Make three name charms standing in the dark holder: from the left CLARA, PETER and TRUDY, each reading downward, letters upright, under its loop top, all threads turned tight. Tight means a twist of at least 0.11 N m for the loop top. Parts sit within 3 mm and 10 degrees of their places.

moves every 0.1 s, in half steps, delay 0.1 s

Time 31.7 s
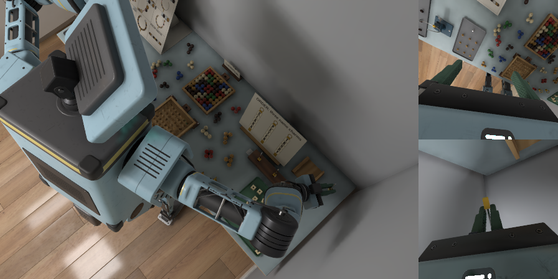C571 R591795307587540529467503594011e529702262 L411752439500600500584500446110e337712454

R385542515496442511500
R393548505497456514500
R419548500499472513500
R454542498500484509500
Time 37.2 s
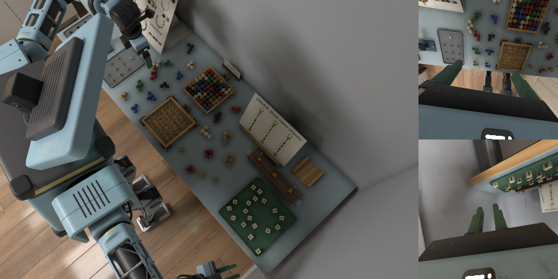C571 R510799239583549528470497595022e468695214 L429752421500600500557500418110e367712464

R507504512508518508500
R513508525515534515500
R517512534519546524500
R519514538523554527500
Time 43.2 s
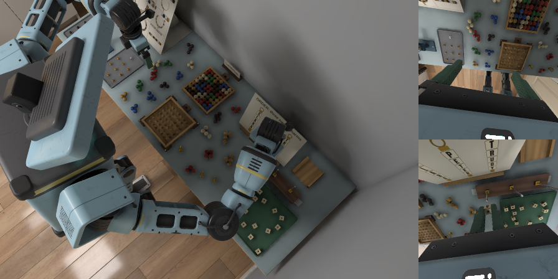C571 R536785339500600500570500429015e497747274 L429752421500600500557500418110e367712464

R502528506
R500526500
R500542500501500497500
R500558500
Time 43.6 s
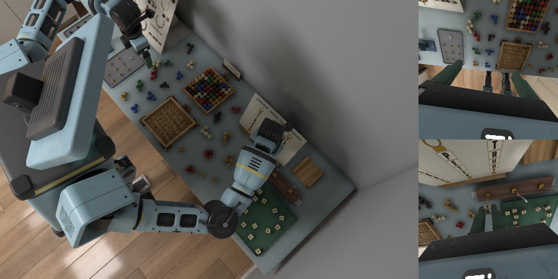C571 R537792340500600500571500430015e496750274 L429752421500600500557500418110e367712464

R499570498
R500572500500500500500
R500560500
R500542500
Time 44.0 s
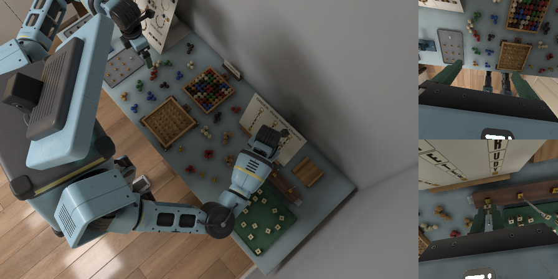C571 R537807341501600500571500430015e493755275 L429752421500600500557500418110e367712464

R499522498
hold
R502500499
hold
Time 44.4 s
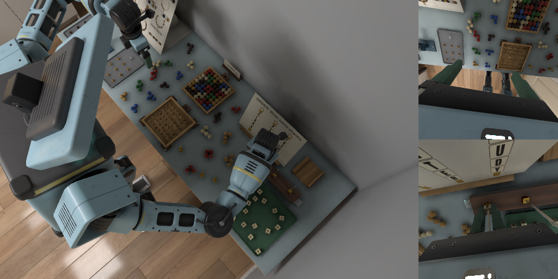C571 R537811340501600501571500430015e492756275 L429752421500600500557500418110e367712464

R500500500500500500510
R500500500500500500508
hold
hold
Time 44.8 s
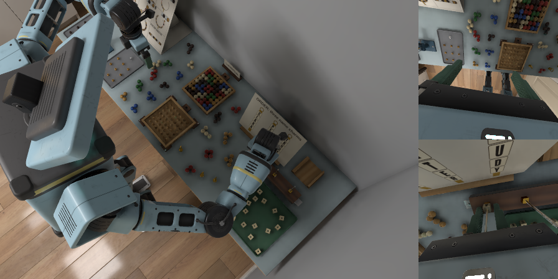C571 R537811340501600501571500430023e492756275 L429752421500600500557500418110e367712464

hold
hold
R486480489
R470462472500498500500
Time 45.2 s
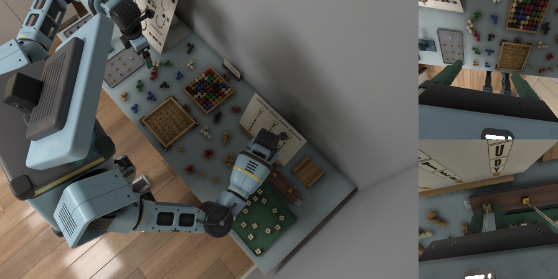C571 R536809340501600501571500430023e492756274 L429752421500600500557500418110e367712464

R455456446500490500500
R443462424498480501500e492480401
R441488406499468503500
R446518395499456503500
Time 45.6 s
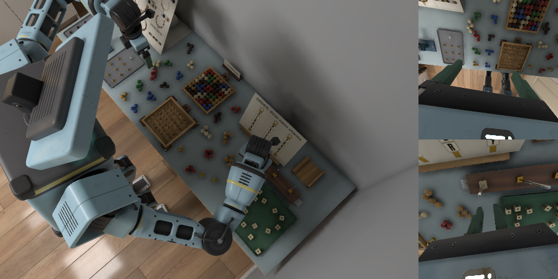C571 R526802327502600500578499438023e490753253 L429752421500600500557500418110e367712464

R448530396499450503500
R454528404499454503500
R467528429499468503500
R479526457500480500500
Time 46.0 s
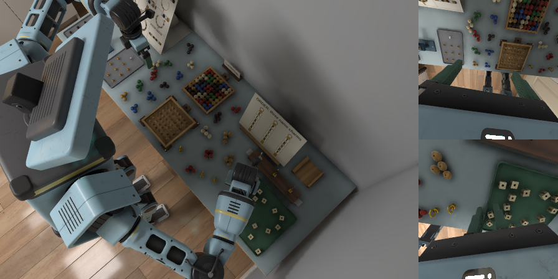C571 R515809305500600500595500468023e483746233 L429752421500600500557500418110e367712464

R489514481500490500500
R498504494
hold
hold
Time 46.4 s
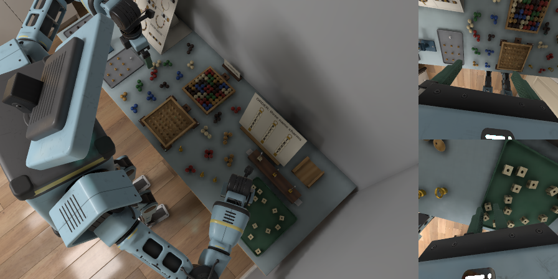C571 R513811302500600500597500474023e481745231 L429752421500600500557500418110e367712464

hold
R497518493
R494534485500498500500
R494536487
R498528494500498500500
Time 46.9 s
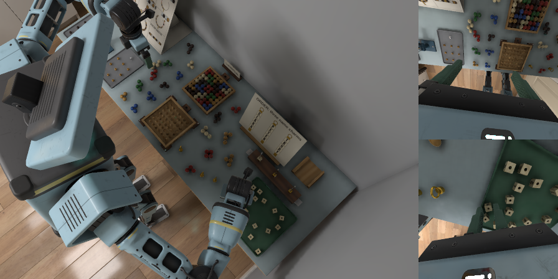C571 R512817300500600500597500475023e480746230 L429752421500600500557500418110e367712464

R497516499
hold
R500500500
R500500500500500500477
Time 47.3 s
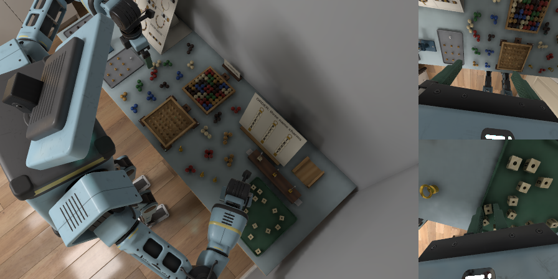C571 R511819300500600500597500475023e480747230 L429752421500600500557500418110e367712464

hold
hold
hold
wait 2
R501474502
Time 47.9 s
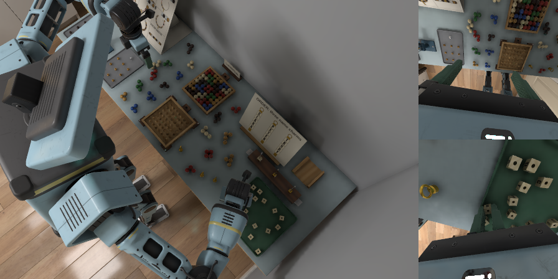C571 R511819300500600500597500475015e480747230 L429752421500600500557500418110e367712464

R505446507500504500500
R517426530500514500500
R531420556500524500500
R543424575501532502500
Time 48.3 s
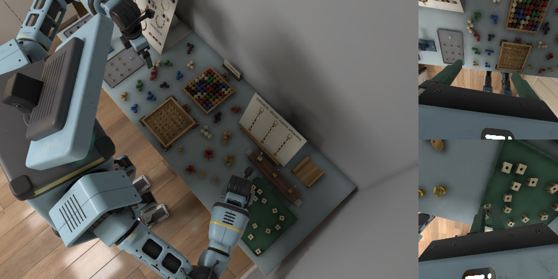C571 R514806304500600500595500468015e484746235 L429752421500600500557500418110e367712464

R551432587500538500500
R552436591500540500500e544510601
R552438591500538500500
R554448590501534497500
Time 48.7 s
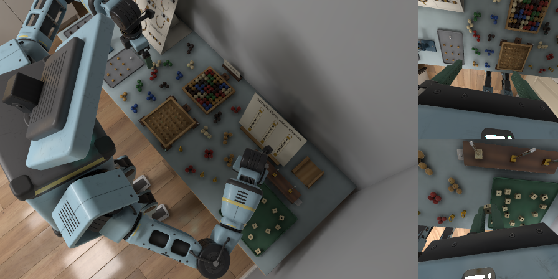C571 R526791322500600500582500443015e493748256 L429752421500600500557500418110e367712464

R551460587501528497500
R539480566500516500500
R528496544
R516504521
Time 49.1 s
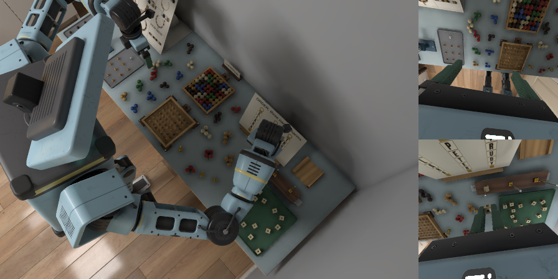C571 R536783339500600500571500430015e497746274 L429752421500600500557500418110e367712464

hold
hold
hold
hold
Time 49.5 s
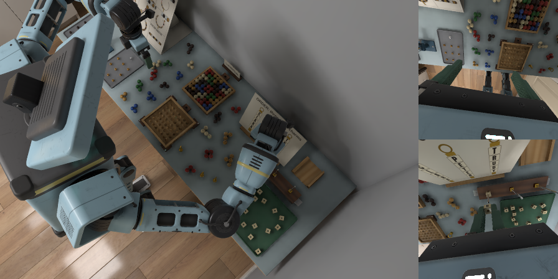C571 R537783341500600501571500430015e497746275 L429752421500600500557500418110e367712464

R499514498499500498500
R501528497
R501530497
R499524498
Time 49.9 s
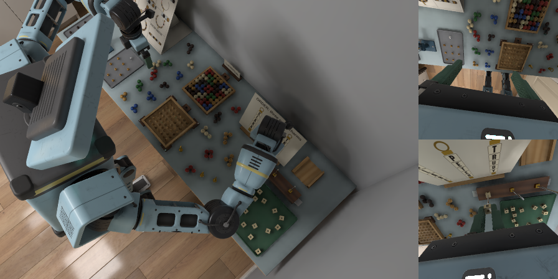C571 R537788340501600500571499430015e497748275 L429752421500600500557500418110e367712464

R500530500
R500542500
R500558500
R500566500
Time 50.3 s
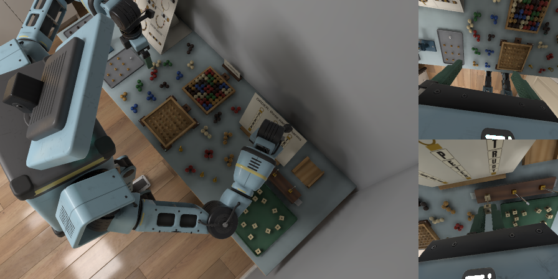C571 R537795340501600500571500430015e495751275 L429752421500600500557500418110e367712464

R499560498
R502542499
R502522499
hold
